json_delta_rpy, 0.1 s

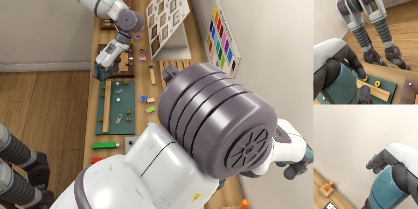R 518 -570 541, 0 0 -100, 100 0 0, 119, tips 21 -14 152, 30 130 154, 6 130 155. L 437 181 72, -4 -3 -100, 86 51 -5, 6, tips 24 -39 133, 27 -78 135, 8 -54 93. Base. Camera 285 -734 988, 25 60 -76, 94 -34 4

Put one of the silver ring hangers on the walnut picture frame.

{"left": {"position": {"x": -2.4, "y": -16.0, "z": -0.1}, "rotation": {"roll": 0.1, "pitch": 0.1, "yaw": -6.1}, "grip": 0.06}}
